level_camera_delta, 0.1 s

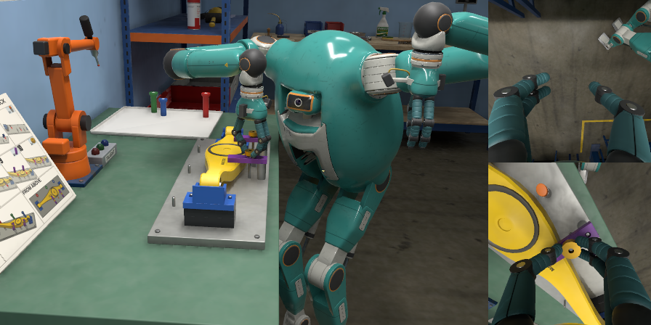R 28 428 1276, 0 100 1, 81 1 -59, 19, tips 0 -18 145, 12 16 146, -12 20 147. L 369 297 1008, -1 100 1, 14 -1 99, 59, tips 0 39 145, 12 -38 147, -12 -38 147. Base. Camera 1330, 1 34 94, 100 -3 0

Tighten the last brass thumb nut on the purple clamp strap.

R502500501499555501485t500516493i500491497m500486495 L500500500500500500501t500501500i500499500m500500500 B500500500
